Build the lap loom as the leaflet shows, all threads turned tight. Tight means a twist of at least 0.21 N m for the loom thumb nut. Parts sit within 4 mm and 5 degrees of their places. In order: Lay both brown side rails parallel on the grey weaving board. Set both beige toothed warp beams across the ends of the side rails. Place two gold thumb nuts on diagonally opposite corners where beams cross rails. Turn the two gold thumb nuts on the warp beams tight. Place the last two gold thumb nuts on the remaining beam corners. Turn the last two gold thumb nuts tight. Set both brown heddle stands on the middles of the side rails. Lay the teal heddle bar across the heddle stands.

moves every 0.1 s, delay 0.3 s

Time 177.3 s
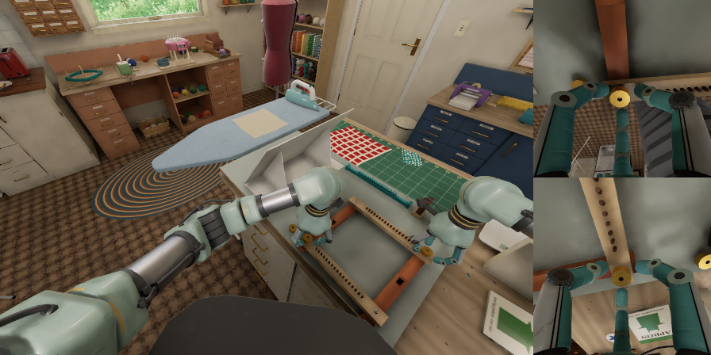C545 R617642325500600499599500489043t500471647i525514647m473515647e638577257 L531642334500600500587500451037t500527646i524486646m478487646e465601319 E507544

R548487523501510500500e494501517 L489501515499481500500
R551496524501511500500e491505522 L489503515499479500500
R550505522500511499500e488508525 L489504515500479500500
R544515520500511499500 L488503515500480500500
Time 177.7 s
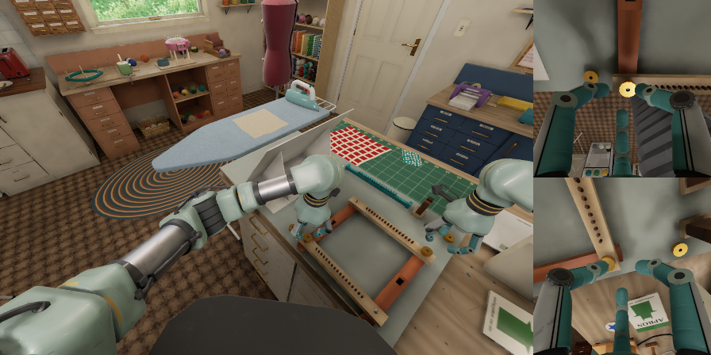C545 R627632330500600500598500481042t500471647i525514647m474515647e638574260 L529637338500600500594500466040t500528647i524486647m476486646e463598322 E507544

R533524515501509499500 L488503515500480500500
R521529509501506499500 L488503515500481500500
R510528504 L490505513501483500500
R503522501 L492509510501486500500
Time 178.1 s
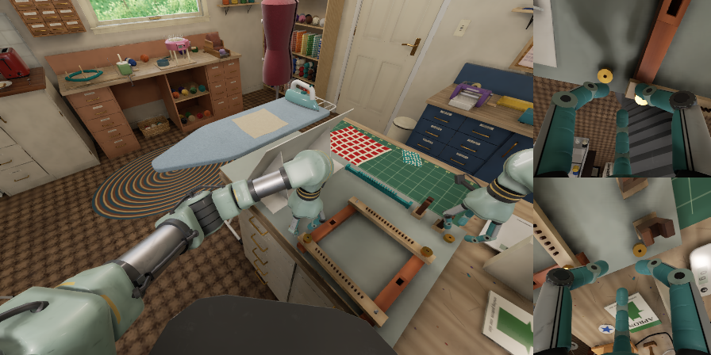C545 R644635338499600499595501468042t500471647i525514647m474515647e633577268 L525639343500600499600500491040t500528647i524486647m476486646e459597322 E507544

R500512499501501499500 L494513506501491500500
R499504498 L496514502500495500500
L498510499
hold
